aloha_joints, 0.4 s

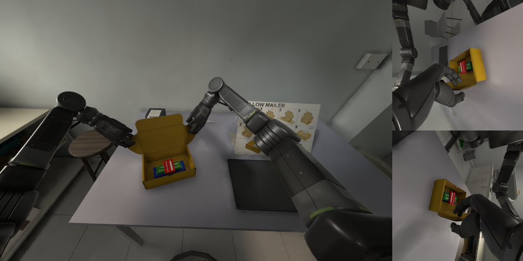R joints 83 23 -58 48 105 -99 -136, 606 -140 182, 37 40 -84, -86 50 -14, 23, tips 15 28 123, 24 66 125, 6 67 125, -10 40 66, -22 39 59. L joints 72 26 -40 62 93 -101 -124, 588 156 182, 42 -35 -84, 78 61 14, 24, tips 15 -28 124, 24 -67 125, 6 -67 124, -10 -40 65, -22 -39 59. Torso joints 245. Base. Head -15 36. Camera 122 -22 592, 73 -20 -65, -25 -97 2
[1.261, 0.459, -0.704, 1.088, 1.626, -1.765, -2.156, 0.25, 0.015, -0.028, 0.124, 0.024, -0.067, 0.125, 0.006, -0.067, 0.124, -0.010, -0.040, 0.065, -0.022, -0.039, 0.059, 1.448, 0.407, -1.021, 0.835, 1.835, -1.730, -2.377, 0.24, 0.015, 0.028, 0.123, 0.024, 0.066, 0.125, 0.006, 0.067, 0.125, -0.010, 0.040, 0.066, -0.022, 0.039, 0.059, 0.245, 0.000, 0.000, 0.000, -0.254, 0.621]

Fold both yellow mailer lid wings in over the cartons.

[1.260, 0.458, -0.704, 1.086, 1.625, -1.764, -2.157, 0.17, 0.015, -0.032, 0.125, 0.024, -0.063, 0.126, 0.006, -0.063, 0.125, -0.010, -0.040, 0.066, -0.021, -0.039, 0.059, 1.448, 0.405, -1.021, 0.833, 1.834, -1.730, -2.378, 0.18, 0.015, 0.030, 0.125, 0.024, 0.063, 0.126, 0.006, 0.063, 0.126, -0.010, 0.040, 0.067, -0.022, 0.039, 0.060, 0.245, 0.000, 0.000, 0.000, -0.254, 0.621]
